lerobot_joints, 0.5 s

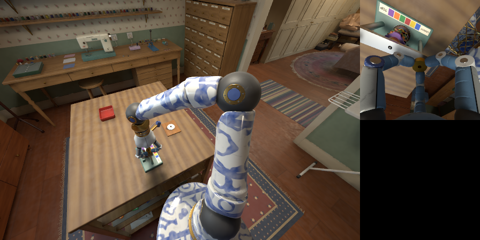R joints 33 30 75 118 -35 59 -130, 393 175 146, 0 0 -100, -98 -17 0, 21, tips 0 -19 132, 17 9 132, -15 9 132. Torso joints 510. Base. Camera 18 128 719, 67 -19 -72, -28 -96 0
{"j1.pos": 32.9, "j2.pos": 30.2, "j3.pos": 75.2, "j4.pos": 118.1, "j5.pos": -35.0, "j6.pos": 58.6, "j7.pos": -129.9, "grip.pos": 15, "thumb_x.pos": 0.0, "thumb_y.pos": -19.4, "thumb_z.pos": 132.1, "index_x.pos": 16.6, "index_y.pos": 8.7, "index_z.pos": 131.8, "middle_x.pos": -15.2, "middle_y.pos": 9.2, "middle_z.pos": 131.7, "t1.pos": 509.6, "forward.pos": 0.0, "left.pos": 0.0, "turn_left.pos": 0.0}

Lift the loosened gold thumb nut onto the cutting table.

{"j1.pos": 33.8, "j2.pos": 28.9, "j3.pos": 76.3, "j4.pos": 117.3, "j5.pos": -33.2, "j6.pos": 59.8, "j7.pos": -129.3, "grip.pos": 5, "thumb_x.pos": 0.0, "thumb_y.pos": -10.6, "thumb_z.pos": 126.8, "index_x.pos": 4.9, "index_y.pos": 1.7, "index_z.pos": 124.4, "middle_x.pos": -3.4, "middle_y.pos": 2.2, "middle_z.pos": 123.7, "t1.pos": 509.6, "forward.pos": -0.1, "left.pos": 0.1, "turn_left.pos": 0.0}
